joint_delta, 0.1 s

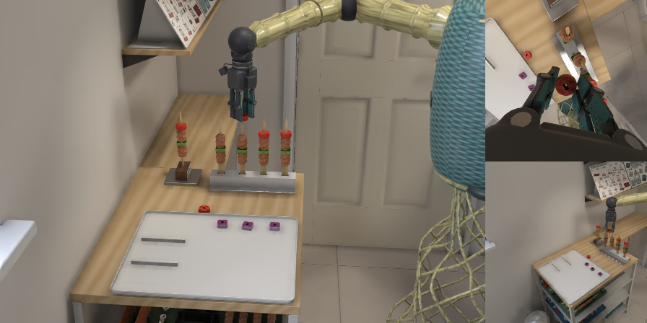R joints 93 42 83 101 91 84 96, 762 -149 287, 0 1 -100, -60 -80 -1, 35. Torso joints 820. Base. Camera 287 1757 1049, 22 -88 -43, -97 -24 0

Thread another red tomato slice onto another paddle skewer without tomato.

R503516498505501499477491 B500500500
